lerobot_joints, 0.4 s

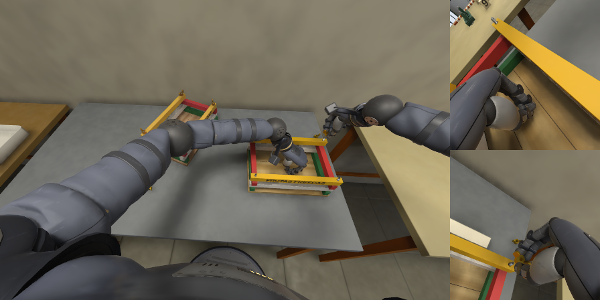R joints 86 57 -99 99 56 -54 55, 607 -284 154, 1 -1 -100, 100 0 1, 8, tips 14 33 125, 24 56 126, 6 55 125, -10 41 58, -22 40 53. L joints 67 -3 -91 59 96 -48 -46, 491 -176 28, 0 -1 -100, 12 99 -1, 0, tips 15 -42 124, 23 -49 125, 7 -49 125, -10 -43 56, -22 -42 51. Torso joints 743. Base. Camera 118 15 625, 58 11 -81, 18 -98 0
{"right_j1.pos": 86.4, "right_j2.pos": 56.7, "right_j3.pos": -98.6, "right_j4.pos": 98.7, "right_j5.pos": 55.6, "right_j6.pos": -53.9, "right_j7.pos": 55.2, "right_grip.pos": 8, "right_thumb_x.pos": 14.4, "right_thumb_y.pos": 33.1, "right_thumb_z.pos": 124.6, "right_index_x.pos": 24.3, "right_index_y.pos": 56.3, "right_index_z.pos": 125.6, "right_middle_x.pos": 6.2, "right_middle_y.pos": 55.1, "right_middle_z.pos": 125.2, "right_ring_x.pos": -10.3, "right_ring_y.pos": 41.5, "right_ring_z.pos": 58.1, "right_little_x.pos": -21.5, "right_little_y.pos": 40.5, "right_little_z.pos": 52.5, "left_j1.pos": 66.6, "left_j2.pos": -2.7, "left_j3.pos": -91.5, "left_j4.pos": 58.7, "left_j5.pos": 96.4, "left_j6.pos": -48.2, "left_j7.pos": -45.7, "left_grip.pos": 0, "left_thumb_x.pos": 14.7, "left_thumb_y.pos": -42.1, "left_thumb_z.pos": 123.5, "left_index_x.pos": 23.3, "left_index_y.pos": -49.1, "left_index_z.pos": 125.0, "left_middle_x.pos": 6.9, "left_middle_y.pos": -49.2, "left_middle_z.pos": 124.6, "left_ring_x.pos": -10.1, "left_ring_y.pos": -42.5, "left_ring_z.pos": 56.5, "left_little_x.pos": -21.9, "left_little_y.pos": -42.3, "left_little_z.pos": 51.1, "t1.pos": 742.8, "forward.pos": 0.0, "left.pos": 0.0, "turn_left.pos": 0.0}

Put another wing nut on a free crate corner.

{"right_j1.pos": 85.4, "right_j2.pos": 56.3, "right_j3.pos": -98.7, "right_j4.pos": 97.7, "right_j5.pos": 55.1, "right_j6.pos": -53.0, "right_j7.pos": 55.2, "right_grip.pos": 0, "right_thumb_x.pos": 15.1, "right_thumb_y.pos": 41.5, "right_thumb_z.pos": 121.8, "right_index_x.pos": 22.8, "right_index_y.pos": 51.2, "right_index_z.pos": 123.7, "right_middle_x.pos": 6.0, "right_middle_y.pos": 51.9, "right_middle_z.pos": 123.2, "right_ring_x.pos": -10.5, "right_ring_y.pos": 41.6, "right_ring_z.pos": 58.0, "right_little_x.pos": -21.1, "right_little_y.pos": 40.5, "right_little_z.pos": 52.4, "left_j1.pos": 65.1, "left_j2.pos": -3.4, "left_j3.pos": -91.8, "left_j4.pos": 56.2, "left_j5.pos": 96.5, "left_j6.pos": -48.1, "left_j7.pos": -47.7, "left_grip.pos": 0, "left_thumb_x.pos": 16.0, "left_thumb_y.pos": -54.0, "left_thumb_z.pos": 119.5, "left_index_x.pos": 21.7, "left_index_y.pos": -43.7, "left_index_z.pos": 122.8, "left_middle_x.pos": 6.0, "left_middle_y.pos": -44.0, "left_middle_z.pos": 121.7, "left_ring_x.pos": -10.5, "left_ring_y.pos": -42.0, "left_ring_z.pos": 57.1, "left_little_x.pos": -21.6, "left_little_y.pos": -42.3, "left_little_z.pos": 50.9, "t1.pos": 741.7, "forward.pos": 0.0, "left.pos": 0.0, "turn_left.pos": 0.0}
